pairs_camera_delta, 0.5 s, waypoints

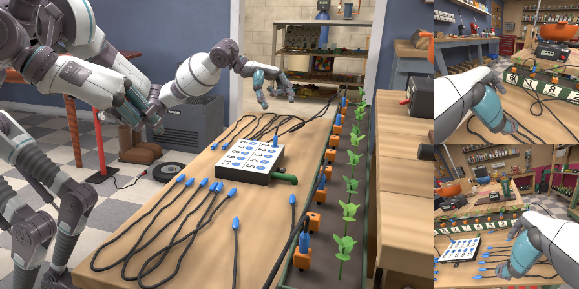R -146 -42 691, 39 52 76, 81 20 -55, 50, tips 22 10 153, 21 106 155, 9 54 92. L 204 -147 1277, 30 93 -22, -94 25 -24, 50, tips 22 -10 154, 22 -106 154, 9 -54 93. Base. Camera 409, 0 -93 -37

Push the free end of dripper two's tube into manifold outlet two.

R: position x=+0 y=+0 z=-1 grip=+1 thumb thumb_x=+0 thumb_y=-1 thumb_z=+0 index index_x=+0 index_y=+0 index_z=+0 middle middle_x=+0 middle_y=+0 middle_z=-1 | L: position x=+2 y=+20 z=+47 rotation rx=-5.4 ry=-9.1 rz=+3.3 grip=+1 thumb thumb_x=+0 thumb_y=+0 thumb_z=+0 index index_x=-1 index_y=+1 index_z=+0 middle middle_x=+0 middle_y=+0 middle_z=+0 | base forward=+0 left=+0 turn_left=+0.0
